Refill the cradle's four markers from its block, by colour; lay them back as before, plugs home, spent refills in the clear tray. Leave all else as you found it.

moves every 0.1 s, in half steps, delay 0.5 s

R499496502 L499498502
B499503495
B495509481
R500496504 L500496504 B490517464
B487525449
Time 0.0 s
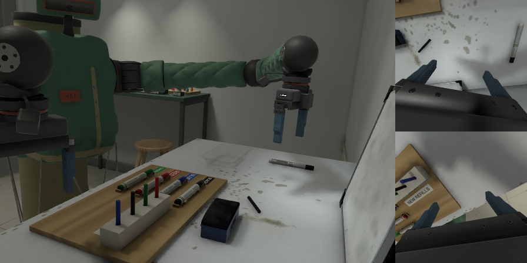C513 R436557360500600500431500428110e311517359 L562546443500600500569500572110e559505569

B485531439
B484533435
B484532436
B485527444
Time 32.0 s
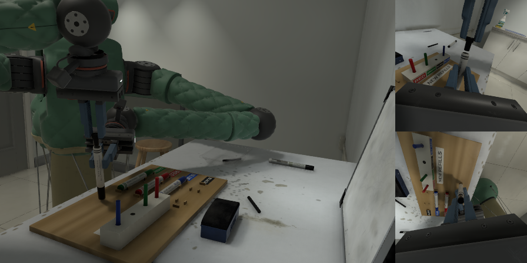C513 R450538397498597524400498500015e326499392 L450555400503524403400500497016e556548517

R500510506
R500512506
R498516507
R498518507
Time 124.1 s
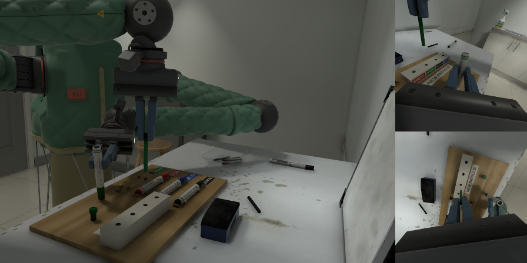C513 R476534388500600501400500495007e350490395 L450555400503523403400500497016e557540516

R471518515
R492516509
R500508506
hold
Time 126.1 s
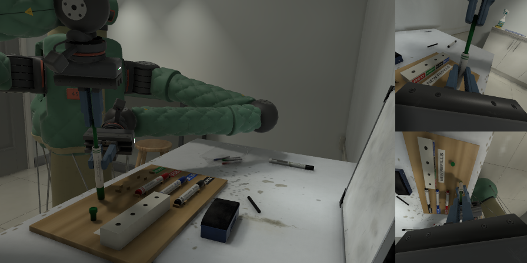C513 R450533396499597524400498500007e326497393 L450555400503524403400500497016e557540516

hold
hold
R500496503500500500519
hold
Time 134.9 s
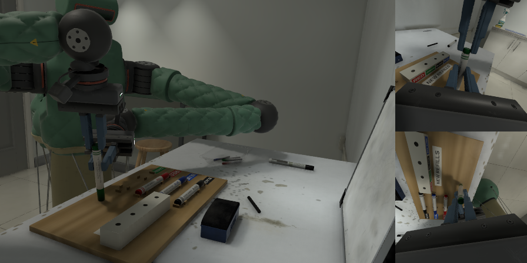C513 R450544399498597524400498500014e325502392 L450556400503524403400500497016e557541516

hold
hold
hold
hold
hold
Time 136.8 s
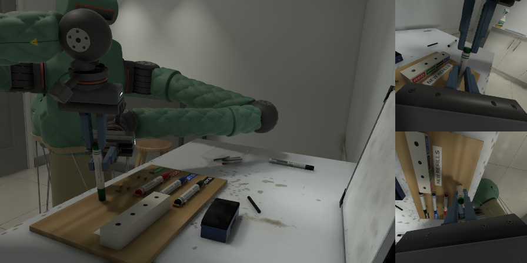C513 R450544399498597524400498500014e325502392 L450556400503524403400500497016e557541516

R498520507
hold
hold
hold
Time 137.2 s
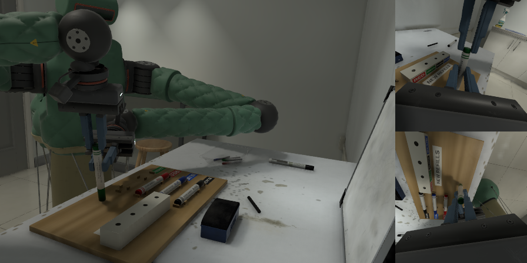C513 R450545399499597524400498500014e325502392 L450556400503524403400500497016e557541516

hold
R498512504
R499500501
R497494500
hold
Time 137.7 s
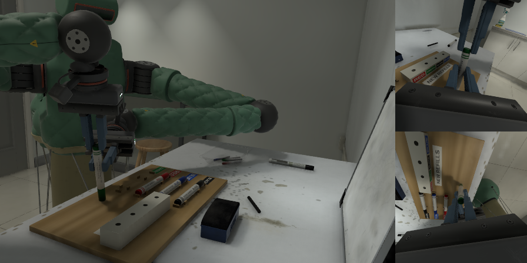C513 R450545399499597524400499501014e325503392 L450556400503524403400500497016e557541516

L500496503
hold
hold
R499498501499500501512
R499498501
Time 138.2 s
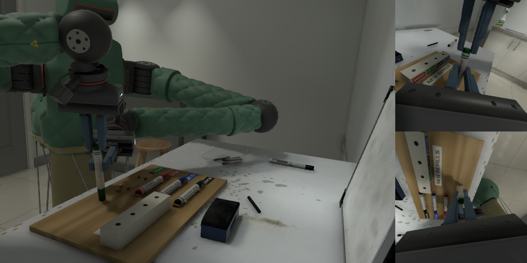C513 R450545399499597524400498500014e325503392 L450556400503524403400500497016e557541516

hold
hold
R500484500
R500464494
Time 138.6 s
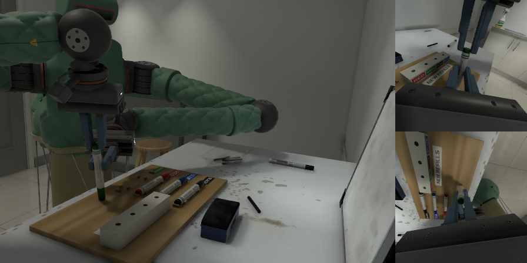C513 R450544399499597524400499500014e325502392 L450556400503524403400500497016e557541516

R500440484497500500500e515474502 L501492504504498496500
R496420474494500500500e510462505 L505480512516496491500
R490408461483500499500 L513474523534490484500
R482412449472500498500 L520482538555484472500e488412462
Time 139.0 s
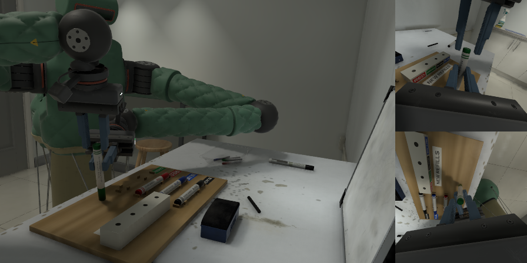C513 R450545399498597524400498500026e325502392 L450556400503524403400500497016e557541516

R480428448469500498500 L525494550571484466500
R485450462476500497500 L526504560583490467500
R493474480486500499500 L529512565587498474500
R498488491493500501500 L525524574593514490500
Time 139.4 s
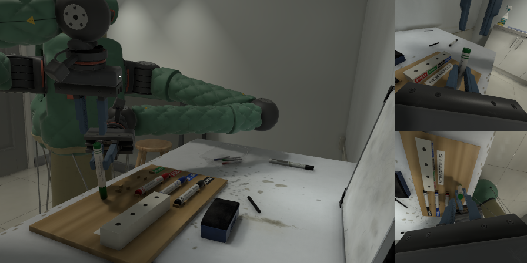C513 R450534395498598522400498500026e325496393 L451555401505528404400503496016e557537515

L524538578593528508500
L519552576586536525500
L513560566575536533500
R500496503 L509558543549524526500
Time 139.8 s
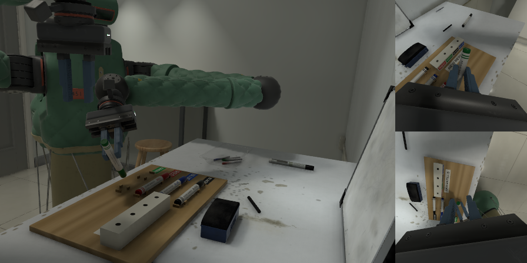C513 R447520386500600505400500501026e323487395 L455553408521559422403524492016e554517508

L503548521525512513500
L501528510
L498508504501502501500
hold
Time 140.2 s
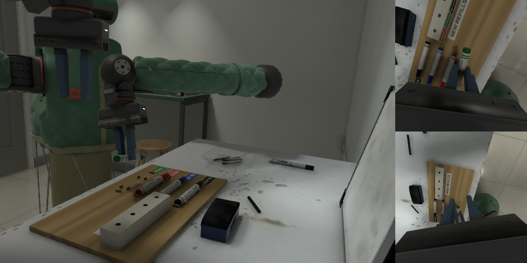C513 R446518384499600501400499501026e323486395 L460561425514596476406520527016e556511510

hold
hold
hold
L499512501
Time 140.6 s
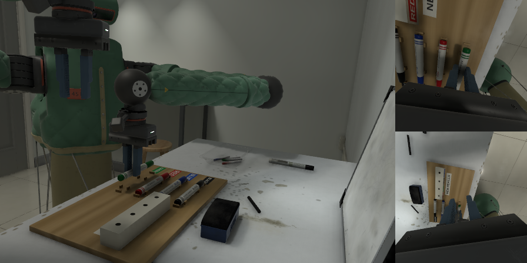C513 R446518384499600501400499501026e322486395 L462571431500600499409500541016e557519513

L499524501501498499500
L499528501
L500522500500500500500
L499512501
L500502503
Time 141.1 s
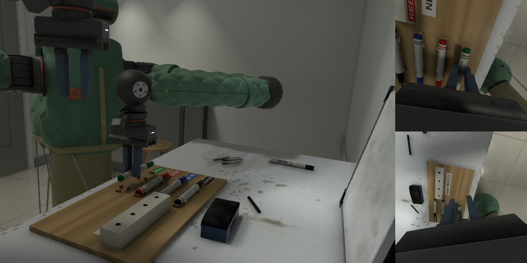C513 R446518384499600501400499501026e322486395 L462571431500600499409500541016e557519513

hold
hold
L500498503500500500517
hold
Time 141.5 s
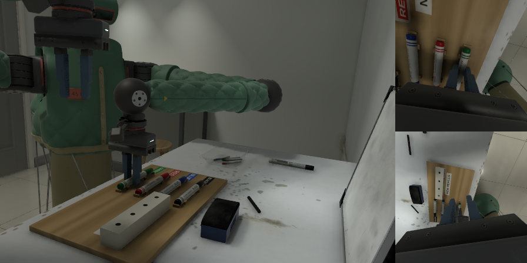C513 R446518384499600501400499501026e322486395 L461576431500600500408500540016e557522512

hold
hold
L499494501
L499478501
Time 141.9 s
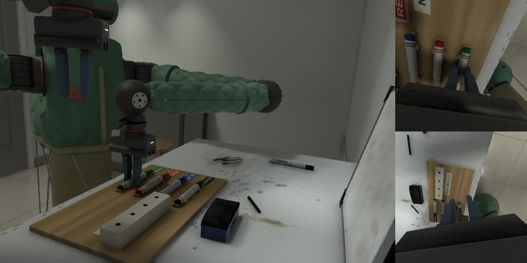C513 R446518384499600501400499501026e322486395 L461577431500600500409500540016e557522512

L500456500
L500428500
L499412501
L500424503
L499444501
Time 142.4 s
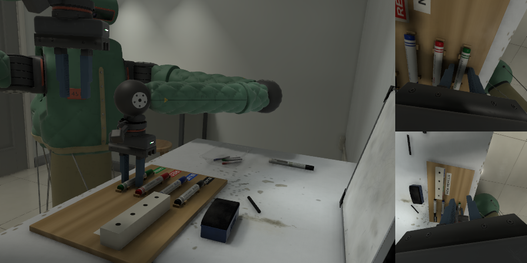C513 R446518384499600501400499501026e322486395 L461577431500600500409500540033e557522512

L500474503
hold
L500496503
L499496501
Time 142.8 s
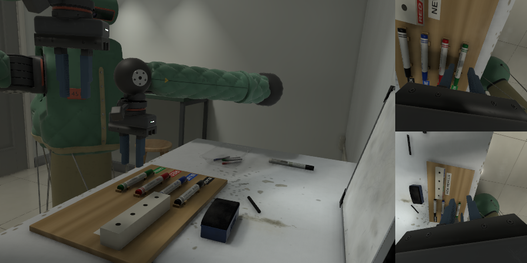C513 R446518384499600501400499501026e322486395 L461565431500600500409500540033e557517512

hold
hold
hold
hold
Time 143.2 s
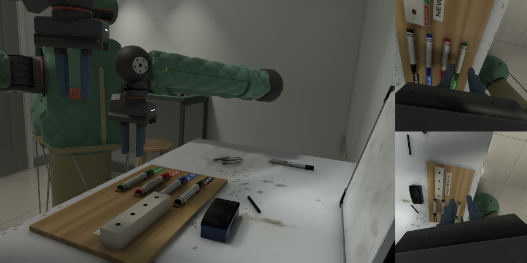C513 R446518384499600501400499501026e322486395 L462558431500600500409500540033e557513512

hold
hold
hold
hold
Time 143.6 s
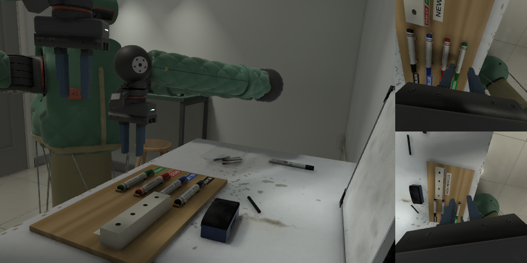C513 R446518384499600501400499501026e322486395 L461557431500600500409500540033e557513512

hold
hold
hold
hold
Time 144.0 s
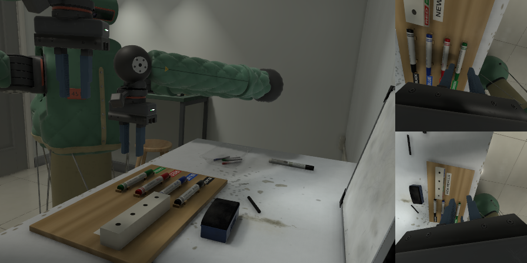C513 R446518384499600501400499501026e322486395 L461557431500600500409500540033e557513512

done
